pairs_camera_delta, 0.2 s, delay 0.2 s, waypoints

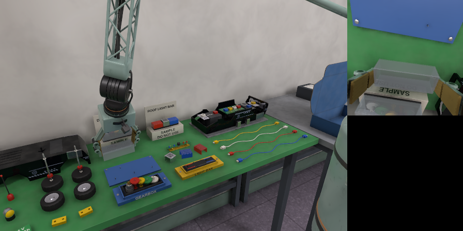R -245 138 999, -17 68 71, -88 23 -42, 136. Camera 1362, -4 -91 -41

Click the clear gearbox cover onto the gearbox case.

position x=+0 y=-5 z=-2 rotation rx=-0.7 ry=+0.4 rz=+0.3 grip=-11
